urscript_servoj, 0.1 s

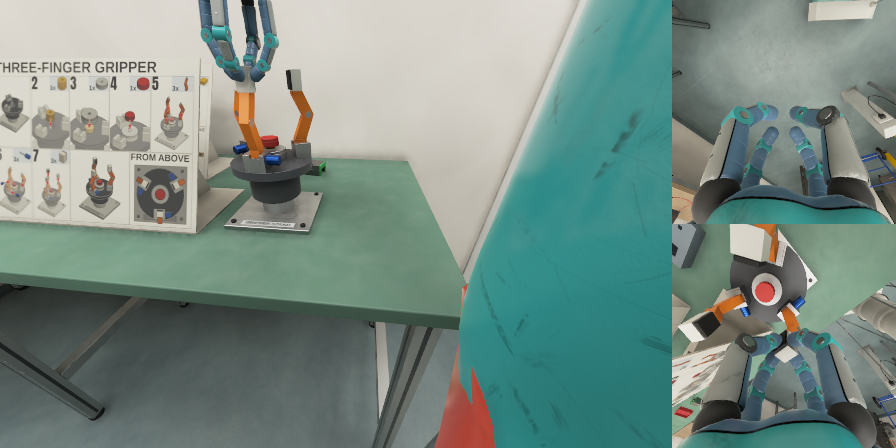R joints 84 73 -65 107 -79 92 114, 449 -291 245, 6 3 -100, -50 87 0, 14, tips 0 -12 123, 14 0 122, 0 15 123, -13 0 123. L joints 65 75 -43 99 -87 108 -98, 449 395 240, -1 4 -100, -73 -68 -2, 23, tips 0 18 123, 18 0 123, 0 -18 123, -18 0 123. Torso joints 495. Base. Head -53 33. Camera 130 -71 239, 50 -67 -55, -80 -60 0
servoj([1.4701, 1.2714, -1.1379, 1.8679, -1.3735, 1.6109, 1.9826]) # right
rq_move(227) # right
set_thumb([0.000, -0.012, 0.123]) # right
set_index([0.014, 0.000, 0.122]) # right
set_middle([0.000, 0.015, 0.123]) # right
set_ring([-0.013, 0.000, 0.123]) # right
servoj([1.1385, 1.3065, -0.7489, 1.7315, -1.5222, 1.8854, -1.7128]) # left
rq_move(209) # left
set_thumb([0.000, 0.018, 0.123]) # left
set_index([0.018, 0.000, 0.123]) # left
set_middle([0.000, -0.018, 0.123]) # left
set_ring([-0.018, 0.000, 0.123]) # left
set_torso([0.495])
set_base([0.000, 0.000, 0.0000])
set_head([-0.9280, 0.5760])

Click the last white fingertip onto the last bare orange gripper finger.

servoj([1.4718, 1.2722, -1.1364, 1.8675, -1.3721, 1.6123, 1.9825]) # right
rq_move(255) # right
set_thumb([0.000, -0.008, 0.121]) # right
set_index([0.008, 0.000, 0.119]) # right
set_middle([0.000, 0.008, 0.120]) # right
set_ring([-0.007, 0.000, 0.120]) # right
rq_move(208) # left
set_index([0.019, 0.000, 0.123]) # left
set_base([0.000, 0.000, -0.0004])
set_head([-0.9266, 0.5760])
